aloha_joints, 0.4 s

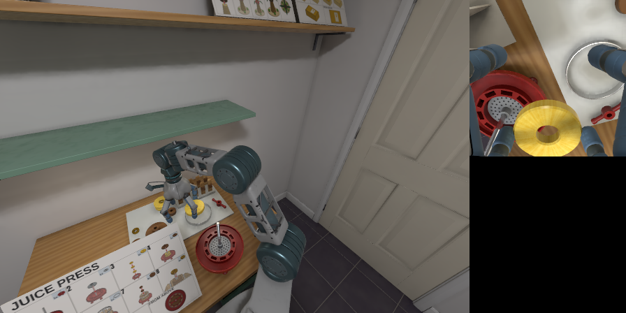R joints 55 -80 26 83 0 74 92, 535 34 200, -5 -2 -100, 37 -93 0, 117, tips 0 -67 158, 67 0 158, 0 69 157, -69 0 157. Torso joints 591. Base. Camera 14 114 782, 69 -46 -55, -55 -83 0
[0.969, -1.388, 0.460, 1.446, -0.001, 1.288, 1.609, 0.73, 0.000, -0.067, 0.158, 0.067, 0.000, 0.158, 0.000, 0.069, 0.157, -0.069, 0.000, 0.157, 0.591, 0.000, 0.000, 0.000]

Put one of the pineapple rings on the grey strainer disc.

[1.134, -1.516, 0.202, 1.690, -0.009, 1.326, 2.207, 0.64, 0.000, -0.068, 0.158, 0.067, 0.000, 0.158, 0.000, 0.061, 0.158, -0.061, 0.000, 0.157, 0.590, 0.000, 0.000, 0.000]
